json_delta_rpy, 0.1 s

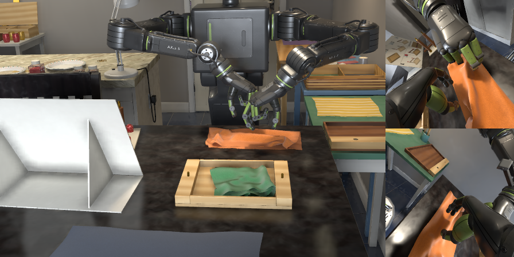R 387 62 987, 10 1 -99, -2 100 1, 44, tips 15 17 124, 24 76 126, 6 76 125, -10 40 66, -21 39 60. L 483 123 982, 1 0 -100, -3 100 0, 45, tips 15 -16 125, 24 -76 126, 6 -76 125, -10 -40 66, -21 -39 59. Base. Camera 1834 127 1482, -92 -15 -35, -14 99 -4

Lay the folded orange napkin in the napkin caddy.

{}
